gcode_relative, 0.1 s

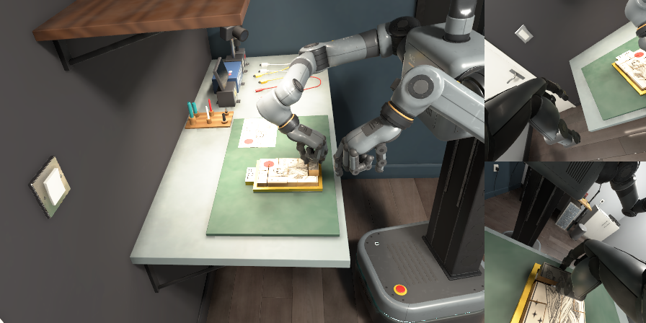R 458 45 67, -4 1 -100, -89 46 4, 12, tips 16 26 123, 25 64 125, 6 45 64, -14 43 56. L 429 338 250, -1 0 -100, -100 0 1, 46, tips 17 -4 124, 27 -89 125, 6 -43 75, -13 -40 66. Camera 701 1010 827, -2 -80 -60, -99 12 -12

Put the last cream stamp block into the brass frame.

T1 G91 G1 X1.2 Y0.2 Z-2.5 A0.0 B0.0 C0.0 S0.0
T2 G91 G1 X0.0 Y0.0 Z0.0 A0.0 B0.0 C0.0 S45.9
